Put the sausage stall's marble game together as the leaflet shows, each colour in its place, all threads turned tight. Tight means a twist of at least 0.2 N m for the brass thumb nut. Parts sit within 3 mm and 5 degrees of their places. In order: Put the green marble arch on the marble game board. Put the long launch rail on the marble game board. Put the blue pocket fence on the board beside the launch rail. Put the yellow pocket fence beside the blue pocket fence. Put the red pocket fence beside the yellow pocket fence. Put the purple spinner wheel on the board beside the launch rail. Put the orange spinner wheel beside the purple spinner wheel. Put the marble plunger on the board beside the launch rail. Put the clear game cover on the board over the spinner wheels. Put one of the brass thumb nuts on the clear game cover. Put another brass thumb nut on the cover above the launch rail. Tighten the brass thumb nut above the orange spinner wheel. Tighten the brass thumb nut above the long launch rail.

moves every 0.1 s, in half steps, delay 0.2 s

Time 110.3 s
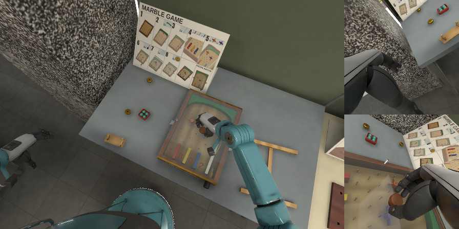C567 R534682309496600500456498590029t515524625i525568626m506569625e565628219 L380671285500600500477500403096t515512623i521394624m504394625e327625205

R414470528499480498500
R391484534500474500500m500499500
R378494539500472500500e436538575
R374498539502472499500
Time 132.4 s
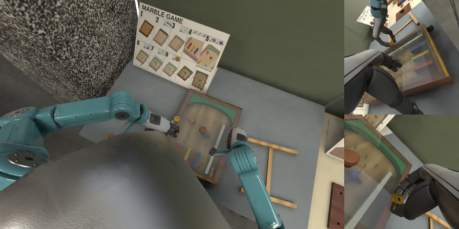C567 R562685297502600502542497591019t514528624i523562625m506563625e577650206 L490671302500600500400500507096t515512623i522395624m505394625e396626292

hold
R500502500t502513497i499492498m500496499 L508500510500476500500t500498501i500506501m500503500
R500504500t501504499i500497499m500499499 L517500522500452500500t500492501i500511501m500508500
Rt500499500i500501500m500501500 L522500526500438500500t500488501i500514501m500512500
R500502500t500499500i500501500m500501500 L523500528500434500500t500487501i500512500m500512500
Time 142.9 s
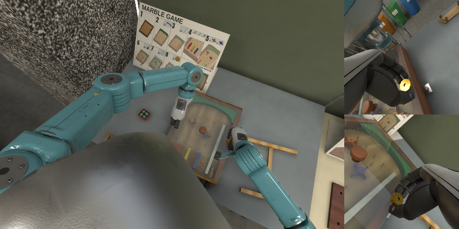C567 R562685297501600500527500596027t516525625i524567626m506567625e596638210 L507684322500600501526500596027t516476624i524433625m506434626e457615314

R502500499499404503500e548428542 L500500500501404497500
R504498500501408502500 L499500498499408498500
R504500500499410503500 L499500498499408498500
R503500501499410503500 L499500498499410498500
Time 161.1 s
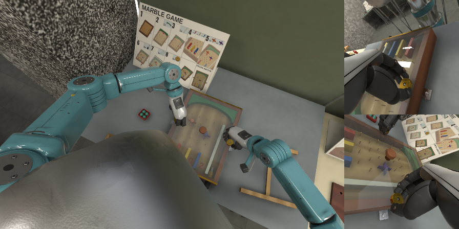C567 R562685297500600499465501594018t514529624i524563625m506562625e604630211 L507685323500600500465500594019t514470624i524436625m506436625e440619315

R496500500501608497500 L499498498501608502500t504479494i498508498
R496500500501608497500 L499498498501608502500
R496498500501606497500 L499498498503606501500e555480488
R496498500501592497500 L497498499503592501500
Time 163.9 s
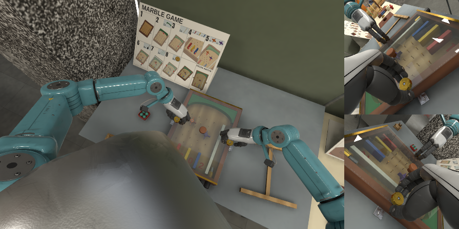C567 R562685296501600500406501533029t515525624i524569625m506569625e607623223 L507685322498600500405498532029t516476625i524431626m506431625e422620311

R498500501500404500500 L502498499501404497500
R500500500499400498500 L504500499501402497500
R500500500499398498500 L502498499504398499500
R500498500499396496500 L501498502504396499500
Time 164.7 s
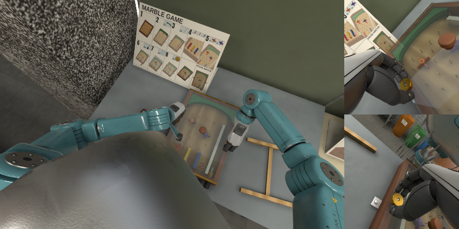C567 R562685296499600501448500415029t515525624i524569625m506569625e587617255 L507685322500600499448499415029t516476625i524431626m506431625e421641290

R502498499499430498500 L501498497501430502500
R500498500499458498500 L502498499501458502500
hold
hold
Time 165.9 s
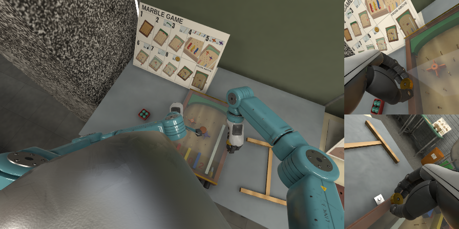C567 R562685297500600500492500400022t515527624i524564626m506565625e580613261 L507685322500600500492500400022t515471624i524434626m506436626e435648281

R500500500502606499500t501510498i499494498m500497498 L499500498498608501500t501479493i499512496m500508496
R503500501502608499500t502517496i499491497m500494497 L499500498497608499500m500508496
R503500501501608502500t502521494i498489496m499491496 L501500497497608499500m500509497
R500498500501604502500e564514419 L501500497497604499500
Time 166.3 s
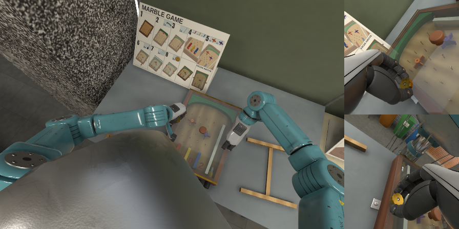C567 R562685297501600500426501433021t515527624i524563625m507563625e590616253 L507685322499600501426499433019t515469624i524436626m506436625e418639293

R500498500501600502500m499491496 L499500498497600499500e505430564
R500498500503596501500i498489497 L499500498497596499500m499510496
R500498500503594501500t503519494m500491497 L499500498498594501500
R500498500503596501500 L499498498498596501500
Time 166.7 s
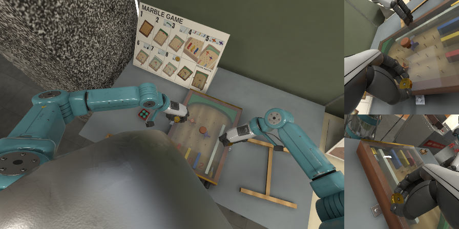C567 R562685297501600499400501501018t514529624i524563625m506563625e602619237 L507685322499600501400499501018t514469624i525436625m507436625e414624306

R499500498501602502500e516524422 L499498498498602501500
R497500499501604502500e486556418 L499500498497606499500
R499498498500604500500e466568427 L501498497500606500500
R499500498500604500500 L500498496500606500500
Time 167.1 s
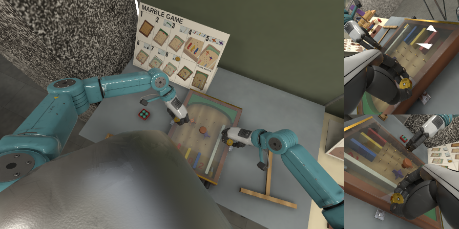C567 R562685297501600500425501567018t515529624i524563625m506563625e609622220 L507685322499600501425499566018t514470624i525437625m506436625e426620313

R497500499502606499500 L499500496500606500500t504480494
R497498499502608499500 L499500496501608502500e607472501
R498498501502610499500 L499498496501608502500
R498500501500610500500 L499498498501608502500
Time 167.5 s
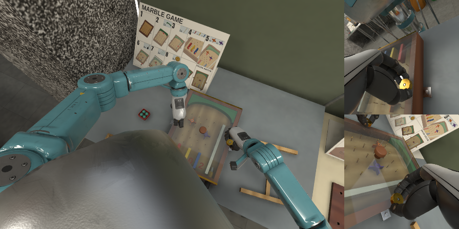C567 R562685297500600500491500600018t515529624i524563625m506563625e600635208 L507685322501600500492500600018t514471624i524438625m506437624e447617315

R498500501499608498500 L499500498501608502500m500507497
R497498499499600498500 L499500498503600501500e549482488
R497498499499584498500e421520545 L497498499503584501500
R497498499499560498500 L497498499501560502500t503477492i498509497
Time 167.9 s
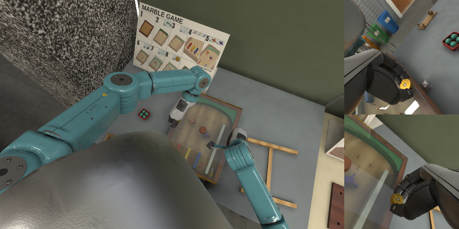C567 R562685297499600500557500582018t515528624i524562625m506562625e579648210 L507685322500600500556500583019t515472624i524438625m506438624e466613313

R497498499497530499500 L497500499501530502500t503478493
hold
hold
hold
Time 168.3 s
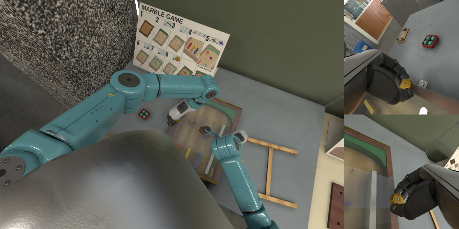C567 R562685297500600500587500550018t515528624i524562625m506562625e567651217 L507685322500600500587500550019t516471624i524438625m506438624e470610312

hold
hold
R497498499
Lt501478493m500506498
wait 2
R497496499 L499500498500500500500
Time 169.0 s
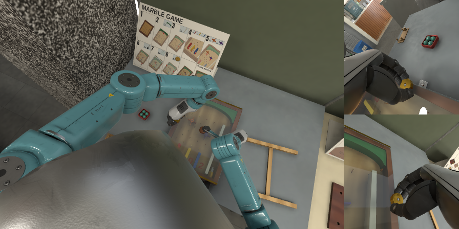C567 R562685297500600500587500550018t515529624i524563626m506562625e567651217 L507685322500600500587500550019t516471624i524438625m506438624e470610312

hold
hold
hold
R497498499500496500500t501513497i499493498m500495498 L497500499502496499500t501485495i498506498m500504498
R497498499500488500500t500503499i500498499m500499499 L497500499502488499500t500496500i500501500m500501500
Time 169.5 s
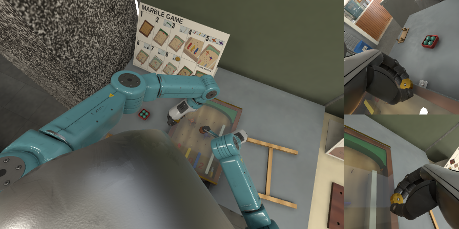C567 R562685297500600500587500550018t515529624i524563626m506563625e567651217 L507685322499600499587501550019t515471624i524437625m506438625e470610312

R499498498500462500500t500499500i500501500m500501500 L497500499502460499500t500501500i500499500m500499500
R500498500500432500500t500498500i500501500m500501500 L497500499502432499500t500501500i500498500m500499500
R500498500500410500500t500498500i499502500m500501500e592472459 L500500500502410499500t501501500i500498500m500498500
R499500498500400500500t500497500i500502500m500502500 L501502502502400499500t501501500i500497500m500497500
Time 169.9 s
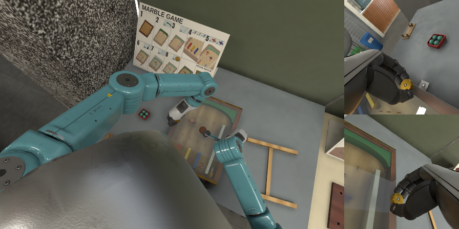C567 R562685297500600500580500560021t515528624i525564626m506564625e570651215 L507685322500600500580500560021t514473625i524437625m506437625e469611312

R499500498501396502500t500496500i500503500m500503500 L499502503502394499500t502502499i500497500m500496500e425514517
R499500498499396503500t500498500 L498502501502392499500
R500500500499396503500 L498502501499394498500
R503500501499396503500t500501500 L501502502499394498500t499500500i500499500m500499500e393518504
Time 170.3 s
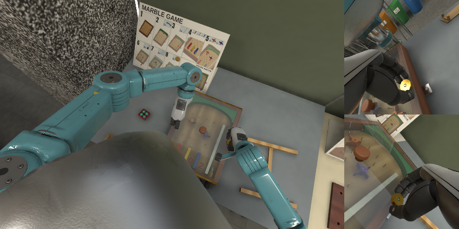C567 R562685296501600500513500599027t515524624i524567626m506567626e590643208 L507685322499600501514499599027t515476624i524433625m506434625e459614314

R504498500501398502500i500502500m500501500 L501500502502394499500i500499500m500499500
R504498500501402502500i500501500 L500498500501396497500
R503500501498400501500 L500498500501396497500t500499500
R501500502498398501500 L499500503499396498500m501499500
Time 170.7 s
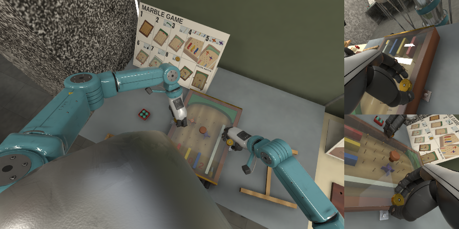C567 R562685296501600500442501582029t515525624i524569626m506568626e605629212 L507685322498600501443498582029t515476624i524432625m506432625e438617316

R501498502499396503500 L500500500500396496500e423512471
R501498502499398503500 L502498499500398496500e437540451
R499498503498402501500 L504496499500400496500e455554442
R498500501497404499500 L500498500501402497500
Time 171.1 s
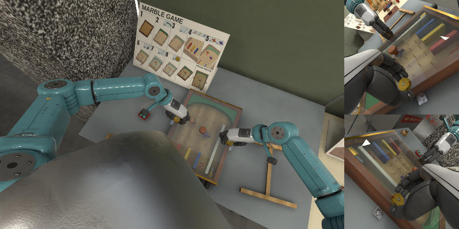C567 R562685296501600500402500522029t515525624i524569626m506569626e606623225 L507686322498600500403498522029t515476624i524432625m507431625e420619312

R500500500497402499500 L503496501503400497500
R500500500499398498500 L503496501504398499500
R500500500499396498500 L503494501504394499500
R502500499499396498500 L501494504504394499500
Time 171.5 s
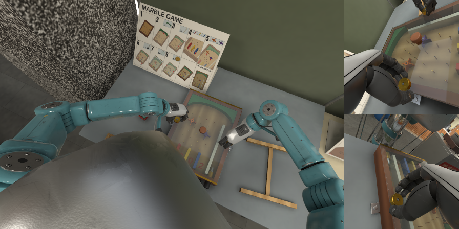C567 R562685296500600500412500453029t515525624i524569626m506569626e597620243 L507686322499600499412498453029t515476624i524432625m507431625e414630300

R502500499499396498500 L501496504504394499500
R500500500499394496500e454472547 L501496502504394499500
R500498500499404496500 L502496499504404499500
R501498502499422496500e479478523 L502496499504420500500
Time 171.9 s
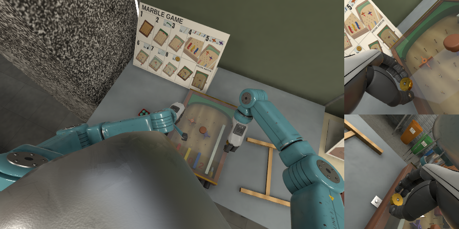C567 R562685296499600501468500405029t515525624i524569626m506569626e585617256 L507685322499600499468499405029t515476624i524432625m507431625e425644287

R500500500499450498500 L502498499503448501500
R500500500500478500500 L501498502502476499500
hold
hold
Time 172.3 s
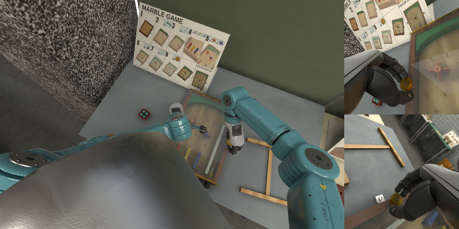C567 R562685296500600500516500401029t515525624i524569626m506569626e580612261 L507685322500600499516499401029t515475624i524432625m507431625e440649279

hold
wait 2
R501502502
R503502501
hold
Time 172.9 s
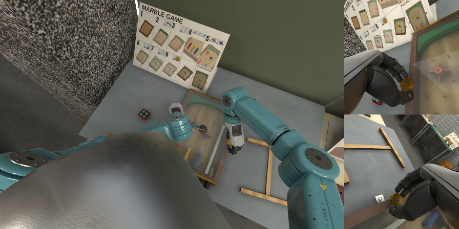C567 R562685296500600500517500401029t515525624i524569626m506569626e580612261 L507685322500600500517500401029t515475624i524432625m507431625e441650279

hold
hold
R498500501500504500500t500503500i499495499m500496499 L500500500500502500500t500497500i500503500m500503500
R498500501500510500500t500504500i499493499m500494499 L500500500500508500500t500496500i500504500m500505500
R498500501500524500500m500495500 L500500500500526500500t500496500i500504500
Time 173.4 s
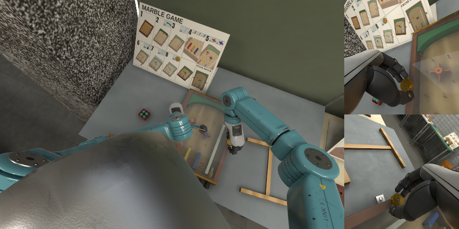C567 R562685297500600500517500401029t515525624i524569626m506569626e580612261 L507685322500600500517500401029t515475624i524432625m507431625e441650279

R498500501500544500500t500504500i500498500m500496500 L500500500500546500500t500496500i500505500m500505500
R498500501500572500500t501500500i500501500m500501500 L500500500500574500500t500501500i500505500m500505500e425478534
R500500500500594500500t501508498i499496499m500497498 L500500500500596500500t500496499i499502499m500501499
R502502499500606500500t502514496i499492498m500494497 L499500498500606500500t501488497i498505498m499504498
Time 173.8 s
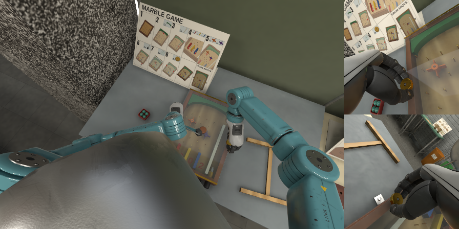C567 R562685297500600500492500400021t514527624i524565625m506564626e581613261 L507685322500600500493500400022t515472624i524435626m507436625e436649281

R502500499500608500500t502520494i498489497m500491497e561514447 L499500496498606501500t501479494i498508497m499507497
R502500499500608500500t503519494 L499500498498608501500t501480494i498510497m499508497
R499500498500606500500t503520494i498490497m499492497 L499500498497608499500t501481494i499512497m500510496
R499500498501602502500 L499500498497604499500
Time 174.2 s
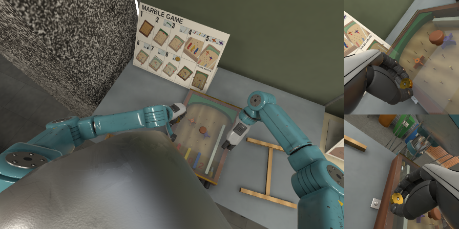C567 R562685297501600500426501433019t514529624i524564625m506563624e590616253 L507685322499600501426500433019t516470624i524435625m506436625e418640292

R499500498503600501500t504520494 L499500498497600499500e505430566
R499500498503596501500i499490497 L499500498498596501500
R499500498503594501500e543500422 L500500500498594501500
R499500498500596500500 L499500498498596501500
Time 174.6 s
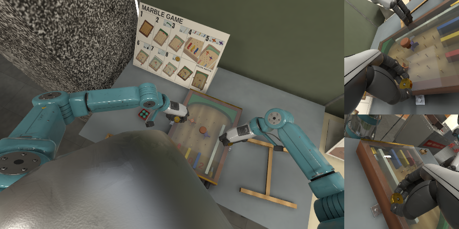C567 R562685297501600500400501501018t514529624i523563625m505562624e602620236 L507685322499600501400499501018t514470624i525437625m506436625e414625305

R497500497500598500500e520512428 L499500498498600501500
R497500497503598501500e498536426 L499498498498600501500
R497500497503596501500 L499498498500598500500
R497500497502594499500 L499500498500596500500
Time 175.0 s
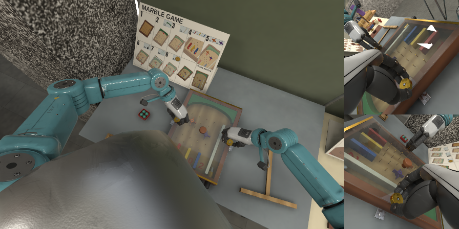C567 R562685297501600499425501566018t514529624i524563625m505562624e609621221 L507685322499600500424499565018t514470624i525437625m506436625e426620312

R495500498502598499500 L499500498500600500500t504481494i498509497
R496500500502606499500 L499498498501606502500e606474503
R496500500502608499500 L499498498501608502500
R496498500501608497500 L499500498501608502500
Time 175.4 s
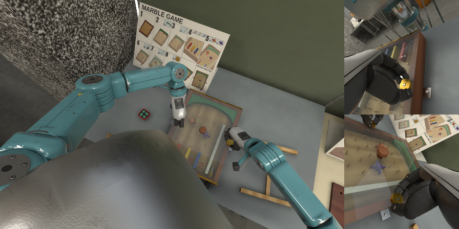C567 R562685297500600499486501599018t514529624i524563625m505562624e603631210 L507685322501600500486500599019t514471624i524438625m506437625e446618315

R496498501501608497500 L497500499503608501500
R496498501501606497500 L497498499503604501500e553480489
R496498501501590497500 L497498499501590502500
R496498501499568498500 L497498499501568502500
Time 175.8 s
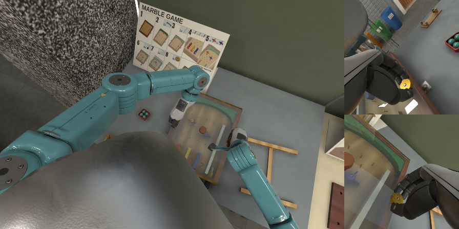C567 R562685297499600500560500580018t514529624i524563625m505562624e585645211 L507685322501600500559500580019t515472624i524438625m506438625e465613313

R496498501499538498500 L497500499503538501500
Lt502479493m500507497
hold
hold
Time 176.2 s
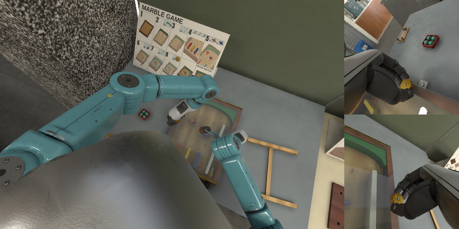C567 R562685296500600500587500549018t514529624i524563625m505562624e570650218 L507685322500600500586500550019t516472624i524438625m506438624e470611311

L500500500500500500500
hold
hold
Rt505520493i498489496
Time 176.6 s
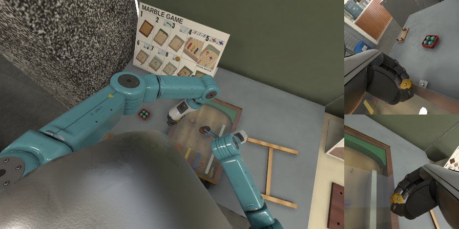C567 R562685296500600500587500549018t514529624i524563625m505562624e569650218 L507685322500600500587501550019t516472624i524438625m506438625e470611311

L500500500500500500500
hold
hold
hold
R498498501500494500500t504518495i498490497m500493498 L498500501502496499500t501481494i498508497m500506498
